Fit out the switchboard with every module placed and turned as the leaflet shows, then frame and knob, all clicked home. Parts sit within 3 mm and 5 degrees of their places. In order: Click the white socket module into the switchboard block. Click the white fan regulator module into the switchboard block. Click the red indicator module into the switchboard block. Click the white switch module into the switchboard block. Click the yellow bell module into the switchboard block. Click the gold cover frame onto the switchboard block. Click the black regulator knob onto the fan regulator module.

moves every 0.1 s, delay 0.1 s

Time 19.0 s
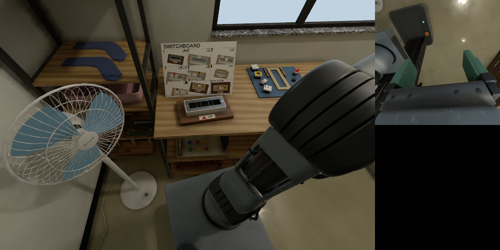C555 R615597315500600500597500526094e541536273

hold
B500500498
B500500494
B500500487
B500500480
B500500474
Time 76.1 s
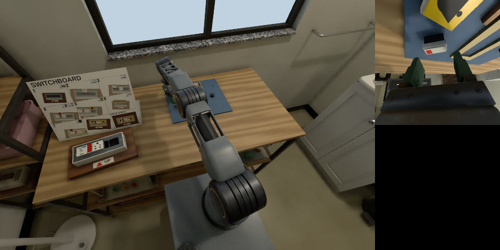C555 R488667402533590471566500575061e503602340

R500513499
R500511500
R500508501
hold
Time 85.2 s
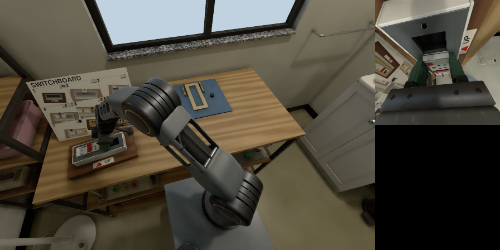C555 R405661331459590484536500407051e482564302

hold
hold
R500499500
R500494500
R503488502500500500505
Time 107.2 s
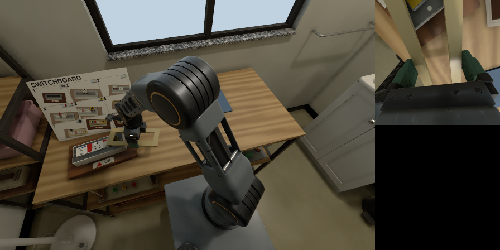C555 R436655335487599500493500600089e494552296

R434496489500477501500
R440498490500483500500
R449501491500490500500
R465504494
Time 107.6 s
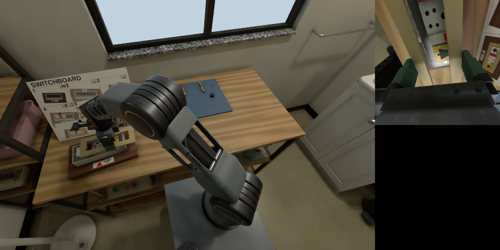C555 R411654330488599496465500594089e480563297

R479506497
R490504499
hold
hold
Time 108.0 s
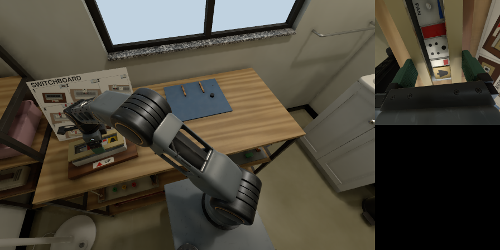C555 R403656329488599496463500593089e477567297

hold
R500501501499499501500
R498503501
R498504502499500500500
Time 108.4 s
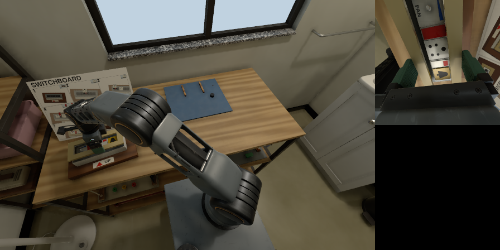C555 R403656329487599495463500593089e477567297

R498505501
R499505501
R500505500
R500505500
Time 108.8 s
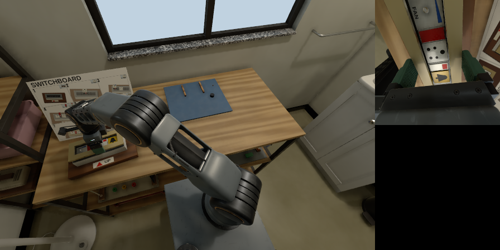C555 R402658329487599494463501593089e476569298

R501505500
R500505500
R500506500
R500506500
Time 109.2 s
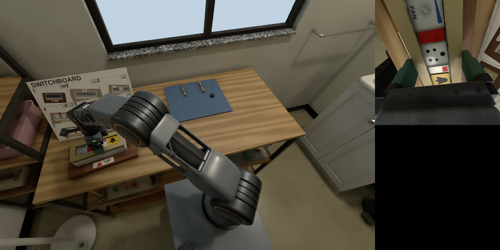C555 R402660329487599494463501593089e475570298

R500508500
R500506501
R501506501
R500508501
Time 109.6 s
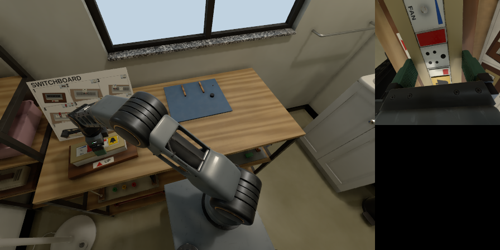C555 R401662330487599495463499593089e474571298

R500510500
R500512500
R500514500
R500516501
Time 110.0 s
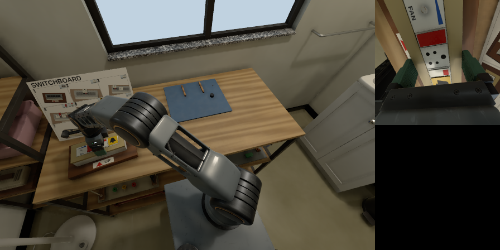C555 R401662330487599495463499593089e474571299

R500518501
R500520501
R500521501
R498502501500500500500
R499502501
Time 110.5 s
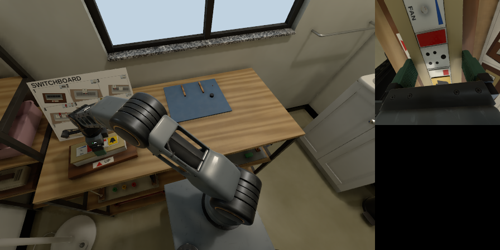C555 R401662329487599495463499593089e474571299

hold
hold
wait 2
R501501502499500499500
R501500502499500499510
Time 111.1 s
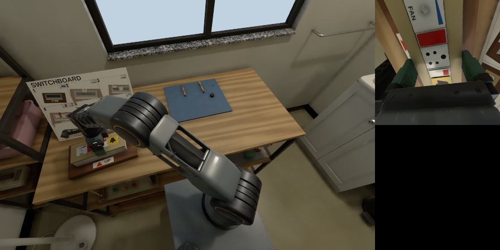C555 R401662329487599495463499593089e474571298

hold
hold
hold
R500498500
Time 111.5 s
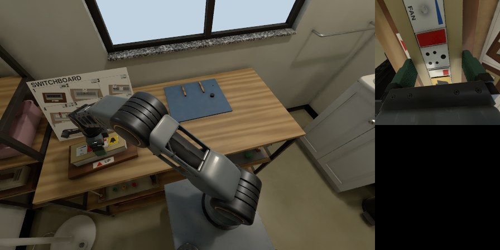C555 R402662330487599495463500593094e475571298

R500493499
R502488501500500500460
R511487508500500500460
R523489516500499500460
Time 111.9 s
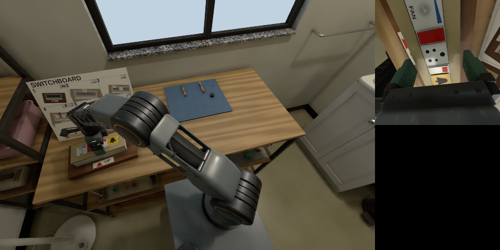C555 R402659330487599495463500593094e477568298

R538492526500498498500
R550496534501497497500
R556500539502495495460
R558502540503492493467
